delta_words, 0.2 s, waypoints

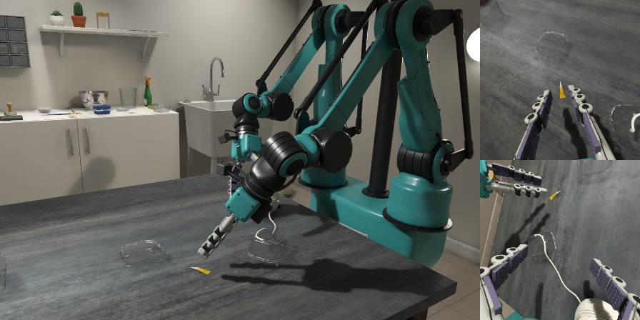R 23 344 916, 0 85 -53, -48 46 75, 116. L -50 375 718, -53 82 20, 35 0 94, 35. Camera 446, 1 26 97, 100 -2 0

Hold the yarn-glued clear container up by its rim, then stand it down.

R right 35 down 15 near 35 tipaway 3 ccw 11 tipleft 16 L right 0 tipaway 0
